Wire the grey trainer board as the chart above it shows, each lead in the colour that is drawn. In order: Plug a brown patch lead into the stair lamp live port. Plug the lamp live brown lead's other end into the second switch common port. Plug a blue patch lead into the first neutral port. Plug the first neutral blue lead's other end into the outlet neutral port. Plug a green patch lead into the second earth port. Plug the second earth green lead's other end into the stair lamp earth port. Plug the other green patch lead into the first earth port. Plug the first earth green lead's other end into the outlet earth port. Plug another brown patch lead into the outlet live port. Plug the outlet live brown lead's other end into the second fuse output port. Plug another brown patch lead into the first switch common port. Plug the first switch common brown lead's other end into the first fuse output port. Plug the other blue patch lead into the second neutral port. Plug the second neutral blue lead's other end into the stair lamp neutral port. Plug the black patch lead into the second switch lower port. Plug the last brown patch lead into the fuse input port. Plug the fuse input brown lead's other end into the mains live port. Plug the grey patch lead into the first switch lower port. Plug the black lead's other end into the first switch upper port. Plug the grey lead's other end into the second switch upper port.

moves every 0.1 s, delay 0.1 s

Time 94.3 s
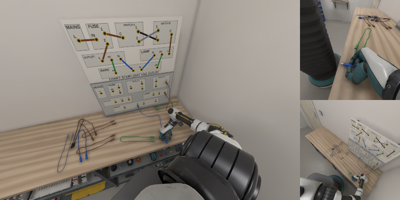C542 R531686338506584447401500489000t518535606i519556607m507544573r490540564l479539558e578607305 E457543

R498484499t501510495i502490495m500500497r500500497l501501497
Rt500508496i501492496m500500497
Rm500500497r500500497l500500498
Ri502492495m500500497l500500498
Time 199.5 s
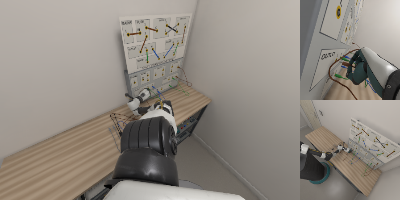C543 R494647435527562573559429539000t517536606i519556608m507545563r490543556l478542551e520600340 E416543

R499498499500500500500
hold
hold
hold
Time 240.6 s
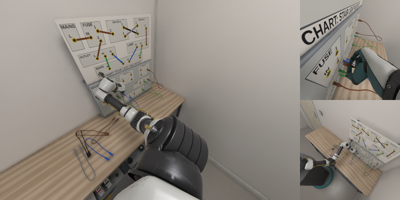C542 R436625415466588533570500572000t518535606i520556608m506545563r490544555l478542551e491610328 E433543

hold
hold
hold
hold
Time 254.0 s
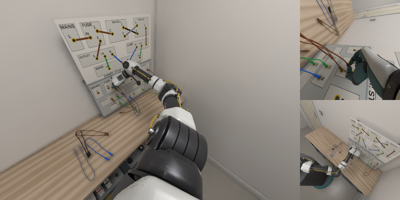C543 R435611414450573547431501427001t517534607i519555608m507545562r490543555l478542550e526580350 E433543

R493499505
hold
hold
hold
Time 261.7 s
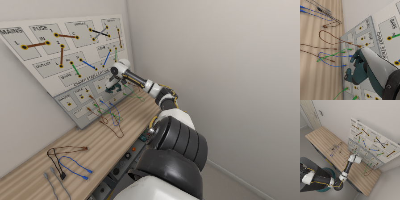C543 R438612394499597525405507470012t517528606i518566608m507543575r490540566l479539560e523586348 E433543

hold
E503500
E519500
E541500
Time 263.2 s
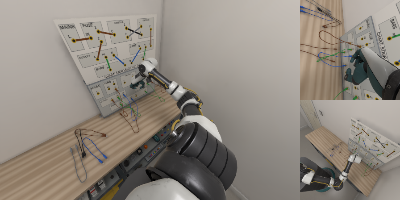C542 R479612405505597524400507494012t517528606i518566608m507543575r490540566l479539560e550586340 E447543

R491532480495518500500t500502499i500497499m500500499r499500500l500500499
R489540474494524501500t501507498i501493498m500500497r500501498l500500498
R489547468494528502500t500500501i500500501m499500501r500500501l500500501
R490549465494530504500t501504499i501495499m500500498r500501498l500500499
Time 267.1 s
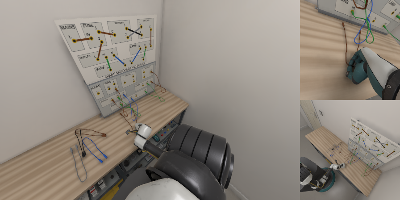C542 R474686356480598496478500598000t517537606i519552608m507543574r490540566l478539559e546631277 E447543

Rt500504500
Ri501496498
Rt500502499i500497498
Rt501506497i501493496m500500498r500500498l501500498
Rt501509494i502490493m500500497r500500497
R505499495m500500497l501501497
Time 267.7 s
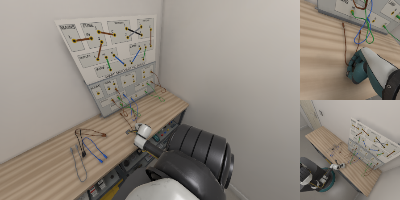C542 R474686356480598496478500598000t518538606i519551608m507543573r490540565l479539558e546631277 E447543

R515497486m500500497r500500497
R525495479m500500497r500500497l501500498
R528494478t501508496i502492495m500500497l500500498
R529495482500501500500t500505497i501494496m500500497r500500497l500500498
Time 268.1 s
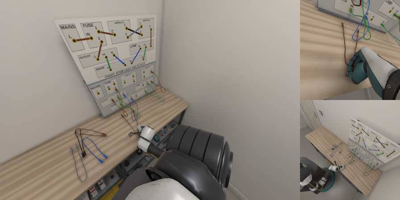C542 R481685350480598496478500598000t518538606i519551608m507543569r490540561l479540555e552630274 E447543

R529496487500502500500t500504498i501495497m500500497l500500498
R530496494500503500500m500500497r500501497l500501498
R531497501500503500500m500500497l500501498
R531497508500504500500m500501498
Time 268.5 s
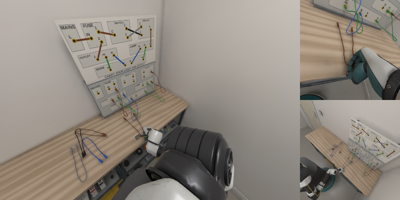C542 R492684347479598496481500598000t517538606i519551608m507543566r490541558l479541553e565624272 E447543

R532498513500505500500r499501499
R532498516500506500500m500501499
R531499518500507499500r500502499
R529499521500507499500
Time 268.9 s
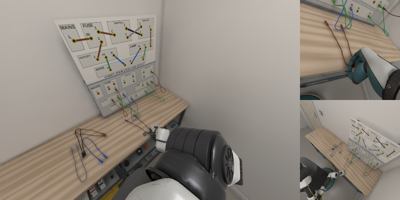C542 R505684351479598497487500599000t517538606i519551608m507544564r490542557l478541552e577614279 E447543

R529499523500507499500
R528498524500508500500
R528498524500508500500
R528499525501508500500
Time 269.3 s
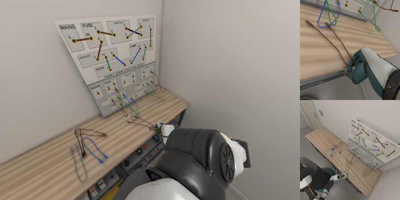C542 R516684360479598499497500600000t517538606i519551608m507545564r490543557l478541552e585605290 E447543

R528499525501508500500
R527499525500509499500
R527498526500509499500
R527499526500508499500
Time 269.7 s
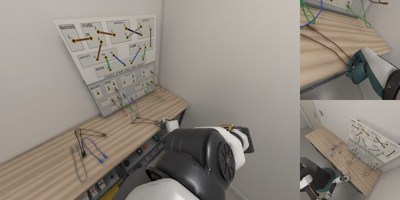C542 R526684370479598502508500600000t517538606i519551608m507545564r490543557l478541552e588596299 E447543

R527499526500508500500
R526499526500508500500
R526499527500508500500
R525499527500507500500
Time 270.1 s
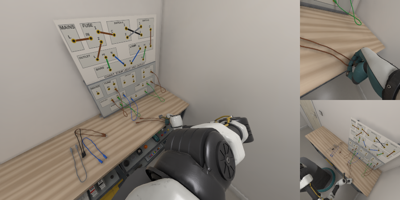C542 R537684380479598504518500598000t517538606i519551608m507545564r490543557l478541552e588590306 E447543

R524499528500507500500
R524499529501507500500
R523499529501507499500
R523499529500506499500
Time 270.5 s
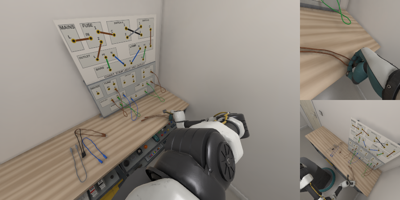C542 R547684391479598506527500596000t517538606i519551608m507545564r490543557l478541552e586589310 E447543

R523499528500506499500t500505497
R523499529500506500500
R523500529501507500500i501494496l500501499
R523500529501507500500t501507497i502493496m500500499
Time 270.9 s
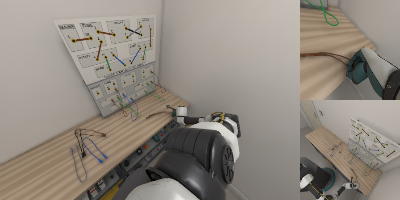C542 R556685402480598507535501594000t517538606i519551608m507545564r490543557l478541552e583592312 E447543

R523500528500507499500t501508496i502492495
R523499528500506499500i501492494r499500499
R523499529500507499500t500510495i499491494
R518499522t501510494i502490493
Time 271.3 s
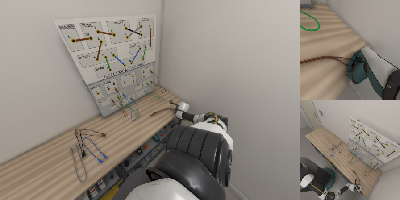C542 R565686413481598508542501591000t518538606i520551608m507545563r490543556l478542551e575598315 E447543

R509498512
R502498502500501499500t501508495i502492494m500500501r500500501l500499501
Rt500501498i500501497m499499505r500499504l501498502
Rt500493500i499511499m499499510r500498508l501499505
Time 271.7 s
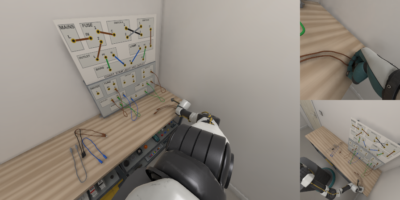C542 R569686418481598509546501589000t517538606i519551608m507544563r490543556l478542551e569601318 E447543

Rt500490502i498514500m499500507r500499506l501498505
Rt500489503i498514501m500500503
Rt500495500i499506500m500500502r500500502l500500502
Rm500500502r500500502l500500502
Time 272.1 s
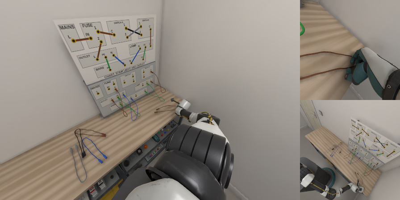C542 R569686418482598509546500589011t517528608i517566608m506544571r490541563l479539557e569601319 E447543

Ri500499500m500500503
R499494498r500500502l500500502
R499490499r500499501
R499483499l501500501
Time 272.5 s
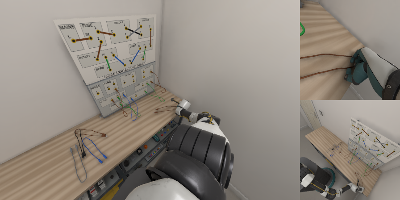C542 R569685418482598509546500589011t517528606i517566608m506543574r490541565l478539559e569601319 E447543

R499477499
R499478498
R498485498
hold
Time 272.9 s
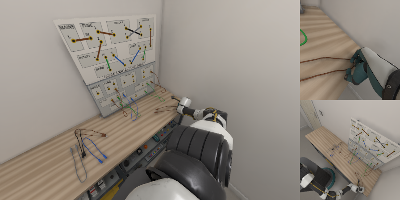C542 R569679418482598509546500589011t517528606i517566608m506543574r490540566l479539559e575594319 E447543

hold
hold
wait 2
R499497497
hold
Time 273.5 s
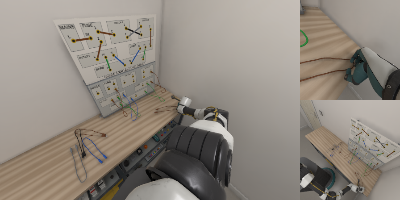C542 R569678418482598509546500589011t517528606i517566608m506543574r490540566l479539559e576592320 E447543

hold
R498497498
hold
hold
R488497495500498501500
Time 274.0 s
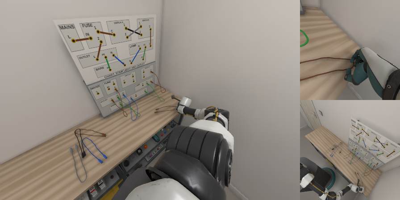C542 R569678418482598509546500589011t517528606i517566608m506543574r490540566l479539559e576592319 E447543

R476496492500496502500
R461495487499493502500
R451494482498492503500
R443492478498490503500
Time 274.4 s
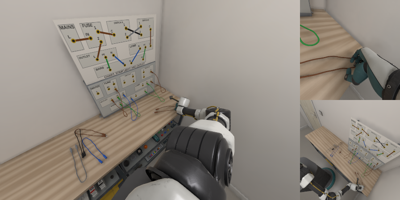C542 R561678415479598508542501591011t517528606i517566608m506543574r490540566l479539559e577591319 E447543

R441491475498490504500
R440489474499489505500
R441488472499490505500
R442486471500490505500
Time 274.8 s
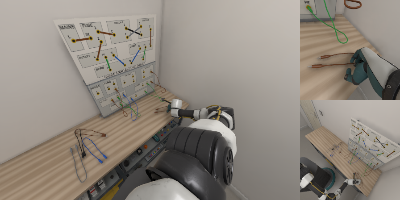C542 R540675407474597503530505595011t517528606i517566608m506543574r490540566l479539559e580588319 E447543

R443484469500490506500
R445483469500490506500
R446482468500490506500
R447480466501490507500
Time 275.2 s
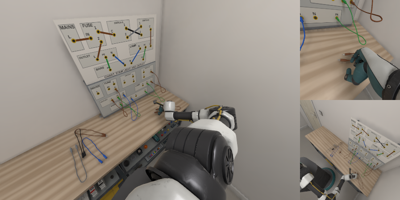C542 R519670396467595500517506598011t517528606i517566608m506543574r490540566l479539559e581587318 E447543

R449479465501491508500
R453478466501491508500
R456478468501492508500
R463480471501493507500
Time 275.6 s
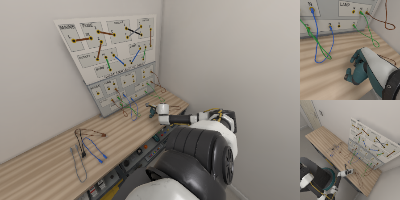C542 R499662383459591496504506600011t517528606i517566608m506543574r490540566l479539559e581591316 E447543

R470483475501494506500
R482489485
hold
hold
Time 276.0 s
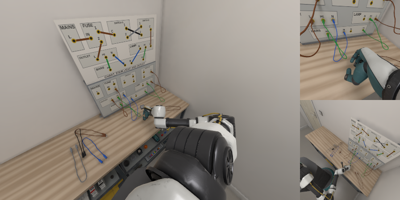C542 R488656374452588494496504600011t517528606i517566608m506543574r490540566l479539559e580595313 E447543

R499499500
hold
B500498499
B499491496
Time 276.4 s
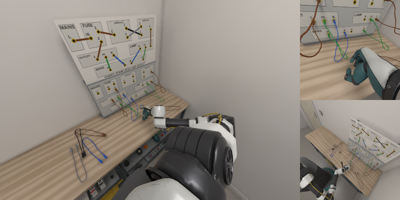C542 R487656374452588494496504600011t517528606i517566608m506543574r490540566l479539559e580595313 E447543

B497482492
B496473488
R502501502500500501500 B495467485
B494463483
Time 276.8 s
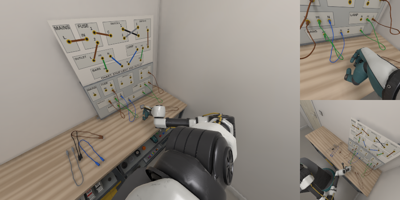C542 R488656375453588494496504600011t517528606i517566608m506543574r490540566l479539559e582595314 E447543

B493462482
B494464483
B495469485
B497477489
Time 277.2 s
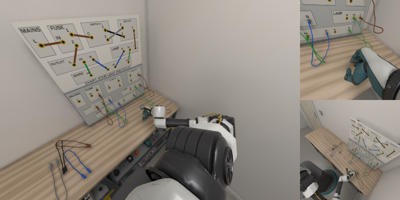C543 R487656373452587494496504600011t517528606i517566608m506543574r490540566l479539559e580595312 E447543

R497498498 B498485493
hold
hold
hold
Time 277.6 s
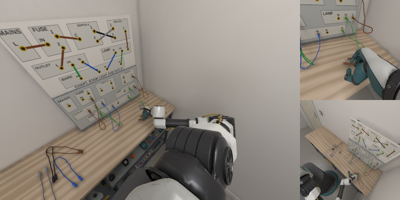C543 R486656373452587494496504600011t517528606i517566608m506543574r490540566l479539559e579595311 E447543

hold
hold
hold
hold
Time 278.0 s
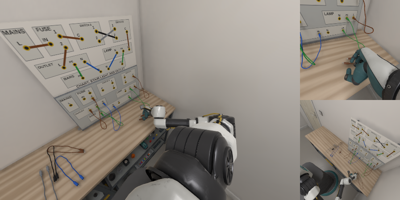C542 R488656374452587494496504600011t517528606i517566608m506543574r490540566l479539559e581595313 E447543

hold
hold
E504500
R499499500 E521500
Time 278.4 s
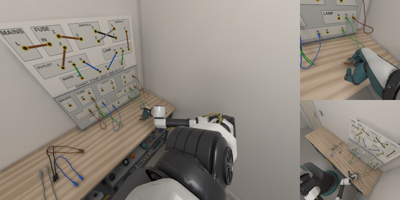C542 R487656373452587494496504600011t517528606i517566608m506543574r490540566l479539559e580595312 E447543

E544500
E559500
E554500
hold
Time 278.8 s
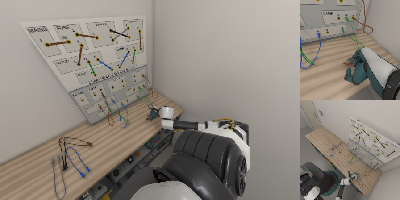C542 R507656374451587501509504599011t517528606i517566608m506543574r490540566l479539559e591595302 E455543

hold
hold
hold
hold
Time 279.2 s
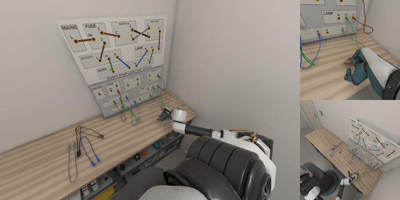C542 R524656373452587507521504598011t517528606i517566608m506543574r490540566l479539559e598595290 E461543

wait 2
R502506505499498499500
R505513510499496499500
R508522517499494499500
R509528521499492500500
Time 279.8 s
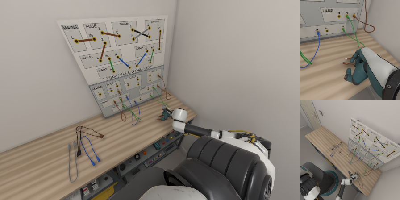C542 R525659375452588504518505598011t517528606i517566608m506543574r490540566l479539559e597596290 E462543

R507532523499491501500
R504532523501491502500
R499530523503492503500
R496527523504492504500
